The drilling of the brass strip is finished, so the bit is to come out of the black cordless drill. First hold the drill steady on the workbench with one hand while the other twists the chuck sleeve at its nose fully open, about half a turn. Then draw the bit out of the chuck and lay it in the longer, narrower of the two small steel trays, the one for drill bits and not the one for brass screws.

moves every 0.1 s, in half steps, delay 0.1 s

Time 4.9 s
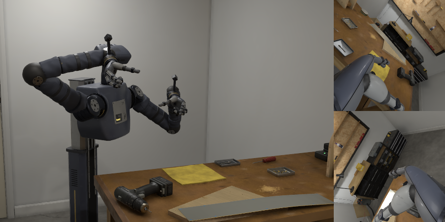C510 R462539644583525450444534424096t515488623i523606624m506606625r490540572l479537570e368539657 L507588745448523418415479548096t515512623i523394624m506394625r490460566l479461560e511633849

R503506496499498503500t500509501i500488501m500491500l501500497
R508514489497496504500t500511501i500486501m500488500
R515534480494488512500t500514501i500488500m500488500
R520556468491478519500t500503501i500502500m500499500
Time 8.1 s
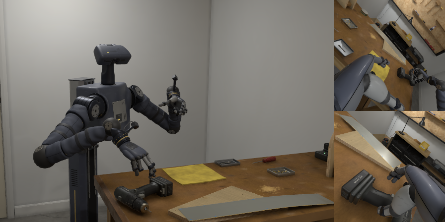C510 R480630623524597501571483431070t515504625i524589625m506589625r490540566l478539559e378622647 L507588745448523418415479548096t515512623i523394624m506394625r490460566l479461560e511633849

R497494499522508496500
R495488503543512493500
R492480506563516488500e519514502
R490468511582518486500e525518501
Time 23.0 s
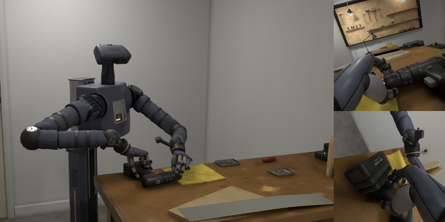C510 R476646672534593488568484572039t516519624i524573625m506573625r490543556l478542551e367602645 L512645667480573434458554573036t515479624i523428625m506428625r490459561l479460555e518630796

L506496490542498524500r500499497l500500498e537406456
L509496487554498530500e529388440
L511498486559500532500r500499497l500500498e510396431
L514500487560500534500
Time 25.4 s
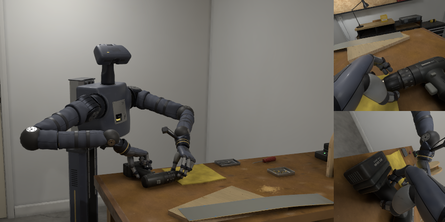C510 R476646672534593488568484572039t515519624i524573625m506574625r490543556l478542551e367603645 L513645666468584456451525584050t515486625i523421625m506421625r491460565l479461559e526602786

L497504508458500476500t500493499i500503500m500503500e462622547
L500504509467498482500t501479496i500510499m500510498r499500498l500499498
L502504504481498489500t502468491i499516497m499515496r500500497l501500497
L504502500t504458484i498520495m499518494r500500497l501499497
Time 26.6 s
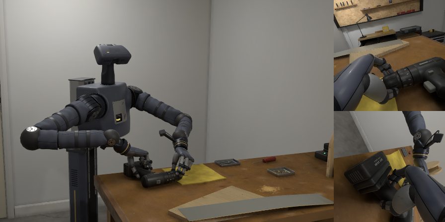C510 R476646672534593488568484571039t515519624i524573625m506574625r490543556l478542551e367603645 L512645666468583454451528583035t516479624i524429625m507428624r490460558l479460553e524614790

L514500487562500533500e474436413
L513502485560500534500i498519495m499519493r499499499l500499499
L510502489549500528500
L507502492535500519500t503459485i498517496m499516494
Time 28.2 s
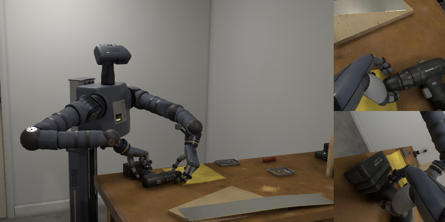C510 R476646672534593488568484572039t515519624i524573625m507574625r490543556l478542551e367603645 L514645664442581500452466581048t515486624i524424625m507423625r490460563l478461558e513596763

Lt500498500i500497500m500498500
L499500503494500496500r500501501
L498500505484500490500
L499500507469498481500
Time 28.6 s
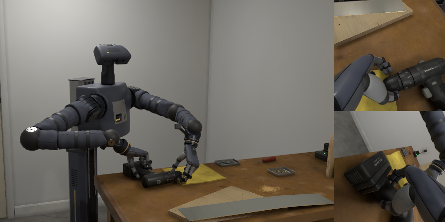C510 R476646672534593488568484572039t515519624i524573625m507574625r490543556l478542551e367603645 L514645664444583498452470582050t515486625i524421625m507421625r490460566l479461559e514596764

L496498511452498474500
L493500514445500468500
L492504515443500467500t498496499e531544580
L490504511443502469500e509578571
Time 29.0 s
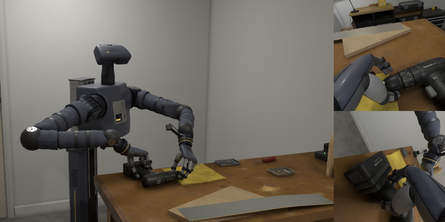C510 R476646672534593488568484572039t515519624i524573625m507574625r490543556l478542551e367603645 L514645665462587468449509585051t516487625i524421625m507421625r490460566l479461559e524600780

L487502510446502470500e482622564
L494502510452500474500t500496500i500501501m500502500e462628551
L497504508464500479500t502485498i499507500m499508498r500499498l500500499e457602536
L501504506476500487500t502474494i499514498m499513496r500500497l500500497
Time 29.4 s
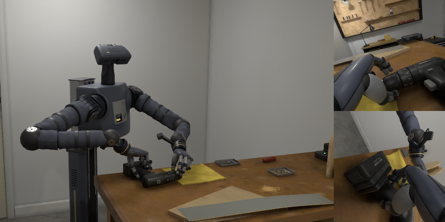C510 R476646672534593488568484572039t515519624i524573625m507574625r490543556l478542551e367603645 L512645666478576439456548576047t515484624i524421625m507422625r490460566l479461559e522621793

L501502502488498493500t504461487i498519496m499518494r500500497
L504500498t504459484i498518495m500519493r500500497l501500497
Lt504457483i498521495m500522493r500500497
L505500497504500503500t504457482i498521494r500500497l501499498
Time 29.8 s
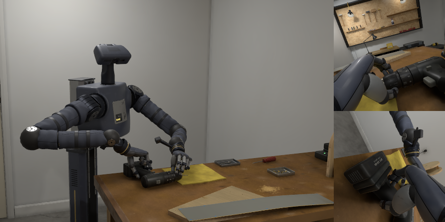C510 R476646672534593488568484572039t516519624i524573625m507573625r490543556l478542551e367602645 L512645667482572433458556572036t516478624i523428625m506427624r490460562l479461556e517630796

L506498495513500509500r500500497l500499498
L507498492527500516500l500500498
L508498489542498524500t504456481r500499497l500500498e538398453
L511498486554498530500e527384436
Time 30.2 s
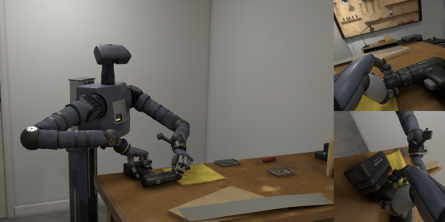C510 R476646672534593488568484572039t516519624i524573625m507573625r490543556l478542551e367602645 L512645666475578443454542578036t516479624i523429625m507428624r490460559l479460553e521622794

L513500485560498534500e505398427
L513500485560498534500i498519495r499499499l500499499e483424417
L513502485560500534500e460450406
L510502489554500530500
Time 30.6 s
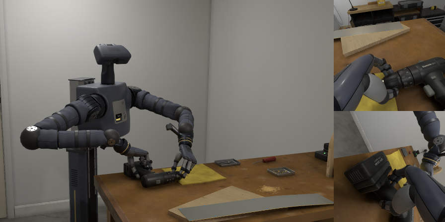C510 R476646672534593488568484572039t516519624i524573625m506574625r490543556l478542551e367602645 L513645665454586478449495586036t515480624i524430625m507428624r490459557l479460552e523602780

L507502492539500521500t505454480i498516495m498519493r500498499l500499499
L506502495524500513500t502472492i499509498m499511497r500499500
Lt500497500i500501500m500501500r500501500l500501500
L504500500505500502500t500501500i500499500m501499500l500501501
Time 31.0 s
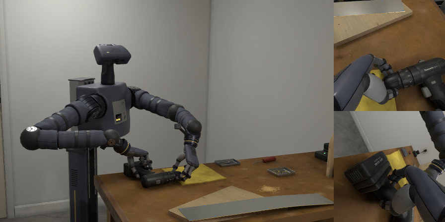C510 R476646672534593488568484572039t516519624i524573625m506574625r490543556l478542551e367602645 L513645664442581499452467581036t515481625i524431625m507429624r490458556l478459551e514597764

Lt501502499i500497500m501497500r500501500
Lt500502499i500496500m500496500
Lt500506499i500493500m500493500r500500502l501500502
Lt500503500i500496501m499496501r500502503l501502503
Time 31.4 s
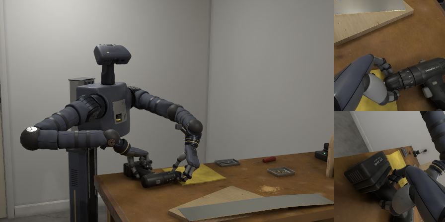C510 R476646672534593488568484572039t516519624i524573625m506573625r490543556l478542551e367603645 L514645664442581500452466581043t515485624i524428625m508426624r490459557l478460552e513596763

Lt500500501m499499500r500501505l501501505
L501496502496500495500t500505500i500491500m499493500
L504488503490500487500t500508500i500487500m500489500l501500503
L509480509480500476500r500500502l500500502
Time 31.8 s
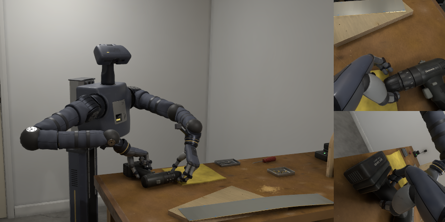C510 R476646672534593488568484572039t516519624i524573625m507574625r490543556l478542551e367603645 L514645664443582499452467581052t515488625i524422626m506421625r490460562l479461556e514596764

L514474516469500468500r500500502l500500502
L518476520464502462500r500500502
L520482524464502462500r500500502
L516488524469502466500r500500502
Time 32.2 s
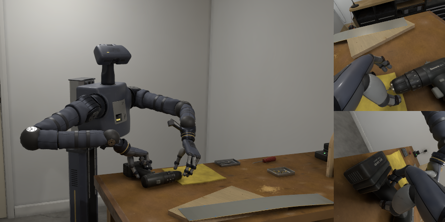C510 R476646672534593488568484572039t516518624i524573625m507573625r490543556l478542551e367603645 L518640666466592479448500585070t515496624i524411626m507411625r490460564l478461559e523594776

L510494517478502477500l500500501
L505500511487500486500
L503502505
Rt504545482 L501500502
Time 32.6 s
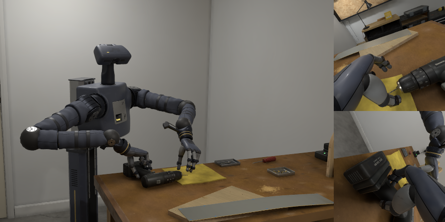C510 R476646672534593488568484572039t516519624i524573625m507574625r490543556l478542551e367603645 L521639669481592466450521584070t515496624i524411626m507411625r490460566l478461560e528595786

hold
Ll501500500
Li499499500
Lt500503500i498496500m499512497
Lt500509500i495490500m498530485
Lt500514500i493487499m499539466
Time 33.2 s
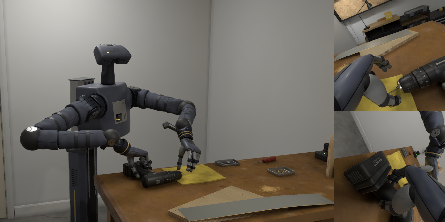C510 R476646672534593488568484572039t516519624i525573625m507573625r490543556l478542551e367603645 L521639669481592466450521584070t515496624i523409626m506414624r490460566l479461560e528595786

Lt500513499i493489498m501531457
Lm501515466
hold
Lm500501494
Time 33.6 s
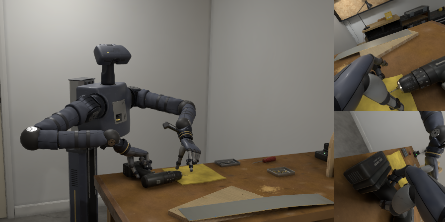C510 R476646672534593488568484572039t516519624i525573625m507573625r490543556l478542551e367603645 L521639669481592466450521584072t515512623i515395624m506456580r490460566l479461560e528595786

hold
Lt500488501i500507501
L501500502t500484501i500511502
Lt500486498i500512501
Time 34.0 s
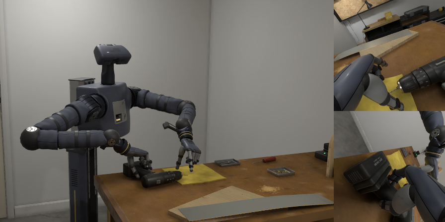C510 R476646672534593488568484572039t516519624i525573625m507573625r490543556l478542551e367603645 L521639669481592466450521584063t515506624i515399625m506457574r490460566l479461560e528595786

Lt500490493i500513493
Lt501488485i500511489
Lt501490485i501512483
Lt501489489i501510488
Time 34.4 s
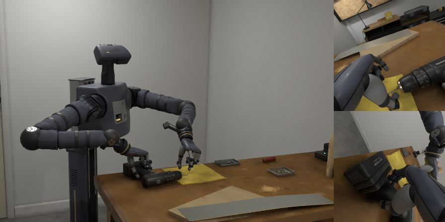C510 R476646672534593488568484572039t516519624i525573625m507573625r490543556l478542551e367603645 L521639669481592466450521584036t516488614i515417617m506457574r490460566l479461560e528595787

Lt501489495i502510493
Lt501490499i501510499
Lt501490500i501512500
Li501507500
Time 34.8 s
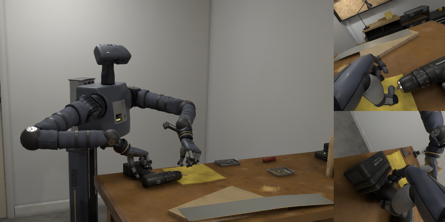C510 R476646672534593488568484572039t516519624i525573625m507573625r490543556l478542551e367603645 L521639669481592466450521584017t517475607i517430608m506457574r490460566l479461560e528595787

Li501505500
Lt500498500i500501500
Lt500501498i501506498m500500499r500500499l500500499
Lt500502500i500502500m500500501r500499500l500500499
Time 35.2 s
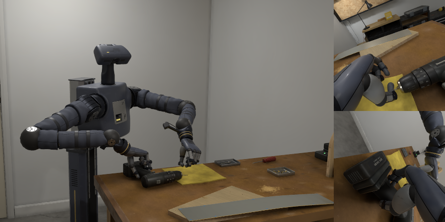C510 R476646672534593488568484572039t516519624i525573625m507573625r490543556l478542551e367603645 L521639669481592466450521584008t517470607i518436608m506457574r490460566l479461560e528595787

Lt500499499i500503499m500500501
Lt501488495i502510495m500500498r500499498l500500498
Lt500498500i500501500m500499500r500500501l500500501
L501502502i499497502
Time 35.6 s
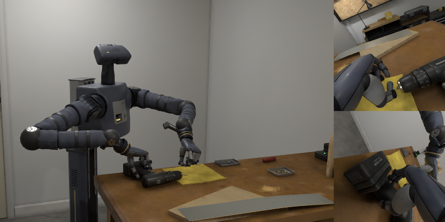C510 R476646672534593488568484572039t516519624i525573625m507573625r490543556l478542551e367603645 L521639669481592466450521584000t518465604i519444605m506457573r490459565l479461558e528595787

L501504502m500500502
L502506504t500502501
L503506505
L503508505i500499500
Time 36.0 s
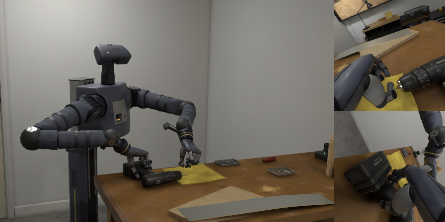C510 R476646672534593488568484572039t516519624i525573625m507574625r490543556l478542551e367603645 L522640669481592466450521584006t518468606i518439608m506456575r490460567l479461560e528596787

L503510505
L503510505
L500510504
L500508504
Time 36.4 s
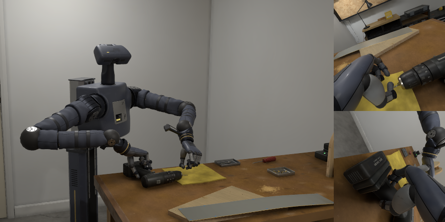C510 R476646672534593488568484572039t516519624i525573625m507573625r490543556l478542551e367603645 L522642671481592466450521584006t518468606i518438608m506457575r490459567l479461560e528597788

L502508504
L502510504
L502510504
L501508502
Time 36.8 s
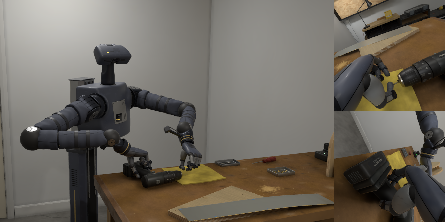C510 R476646672534593488568484572039t516519624i525573625m507574625r490543556l478542551e367603645 L523645671481592466450520584006t518468606i518438608m506457575r490459567l479461560e528598788

L501510502
L499510503
L502510504
L501510502
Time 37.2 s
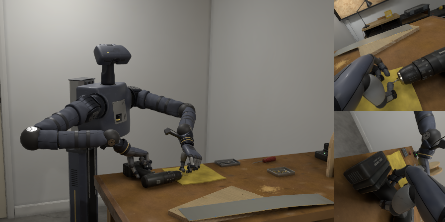C510 R476646672534593488568484572039t516519624i525573625m507573625r490543556l478542551e367603645 L523647671481592466450521584006t518468606i518438608m506457575r490459567l479461560e528599789

L501510502
L499508503
L501508502
L500508500
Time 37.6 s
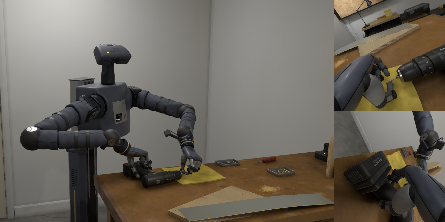C510 R476646672534593488568484572039t516519624i525573625m507573625r490543556l478542551e367603645 L523649672481592466450521584006t518468606i518438608m506457575r490459567l479461560e528601789

L498506501
L499506503
L501504502
L500504500
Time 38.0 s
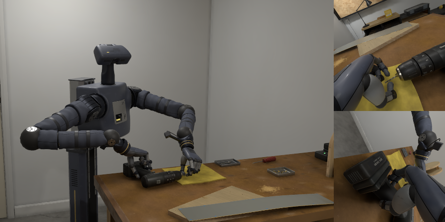C510 R476646672534593488568484572039t516519624i525573625m507573625r490543556l478542551e367603645 L523651672481592466450520584006t518468606i518438608m506457575r490459567l479461560e528602789

hold
hold
hold
L499500498
L498500496t500496500i501504500
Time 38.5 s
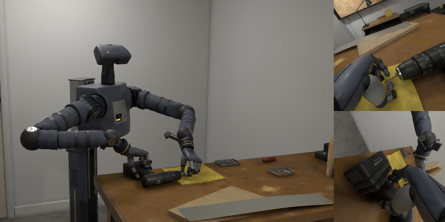C510 R476646672534593488568484572039t516519624i525573625m507573625r490543556l478542551e367603645 L523651672481592466450521584006t518468606i518438608m506457575r490459567l479461560e528602789

Lt500495500i501505500
Li500505500
Li500505500
Li500505500
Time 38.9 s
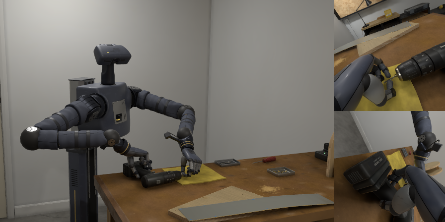C510 R476646672534593488568484572039t516519624i525573625m507573625r490543556l478542551e367603645 L523651671481592466450521584000t518464606i519443608m506457575r490459567l479461560e527602788

Lt500499500i501505500
Lt500498500i501504499
Lt500497500
Lt500500499r500500499
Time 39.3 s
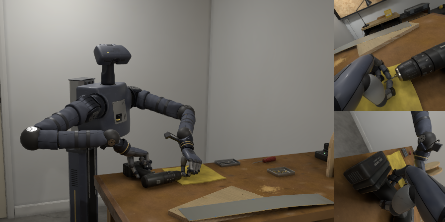C510 R476646672534593488568484572039t516519624i525573625m507573625r490543556l478542551e367603645 L523651671481592466450521584000t518463607i519447608m506457575r490459567l479461560e527602788

Lt500498498i500504498m500500498r500500498l500500498
Lm500500497r500500497l501500497
L498496501t500496499m500500497r500500497
L501492502m500500497r500500497l501499497
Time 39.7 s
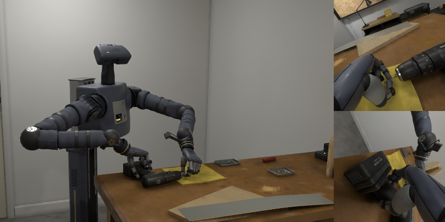C510 R476646672534593488568484572039t516519624i525573625m507573625r490543556l478542551e367603645 L523651671481592466450520584000t518462606i519448608m506457572r490460564l479461558e527602788

L502490504i501503498m500500497r500500497
L504492503i501503499m500500497r500500497l500500498
L507496506t501497498i501504498m500500497r500500497l500500498
L512498507
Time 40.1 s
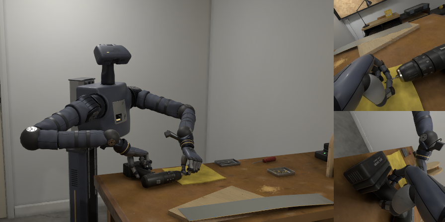C510 R476646672534593488568484572039t516519624i525573625m507574625r490543556l478542551e367603645 L523649671481592466450521584000t518461606i520449608m506457569r490460561l479460555e528601788

L517498512m500500497r500499498l500499498
L522498514
L526500519
L528498518m500499499r499499499
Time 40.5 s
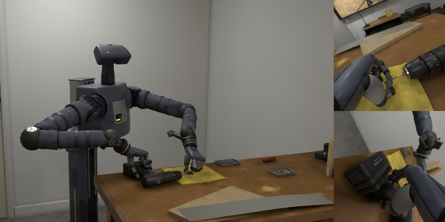C510 R476646672534593488568484572039t516519624i525573625m507573625r490543556l478542551e367603645 L527649674481592466450521584000t518461606i520449608m506457565r490459558l479459553e529600791

L528496518
L528494518
L523488516
L519480513
